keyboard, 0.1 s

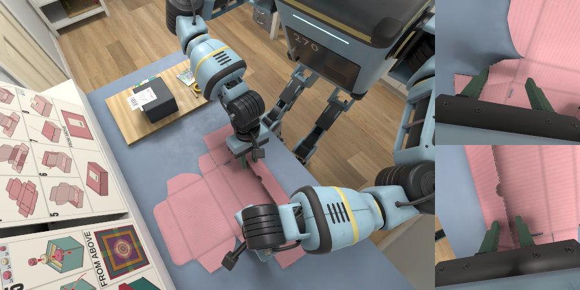R 58 651 285, 8 97 -24, -87 -5 -49, 30. L 53 647 70, -1 100 4, -50 -4 87, 71. Camera 687, -5 88 47, 100 6 0

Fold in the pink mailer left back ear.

L> a3 r1 w1 i1 l3 x36
